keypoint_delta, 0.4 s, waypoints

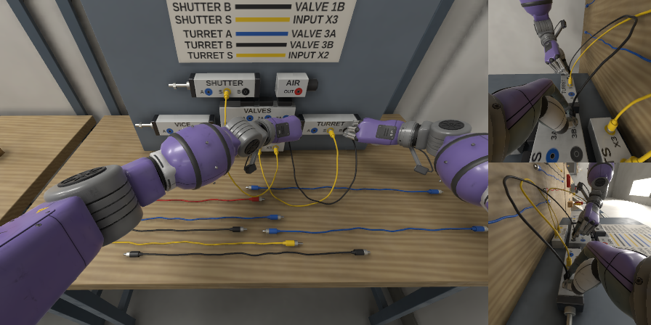R 323 405 537, -14 55 82, -98 -20 -3, 0, tips 16 38 124, 16 59 126, 7 45 63, -10 43 56. L 125 397 535, 13 55 83, -98 20 2, 0, tips 18 -37 124, 16 -58 126, 7 -45 63, -10 -43 56. Base. Head 0 45. Camera 527, 0 70 71, 100 0 0

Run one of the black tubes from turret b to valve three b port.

R500501513502500500502500500t503530487i505470485m500500500r500500500 L497502515498500501498500501t501472487i506531485r500500500
